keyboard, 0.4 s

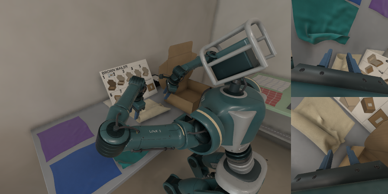R 127 510 871, -31 91 28, -1 -29 96, 42. L -77 485 630, -17 97 19, -64 -25 73, 45. Base. Camera 624, -1 52 86, 100 2 0

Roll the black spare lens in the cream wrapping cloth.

R> d17 r11 s2 k7 q12 j3 z7
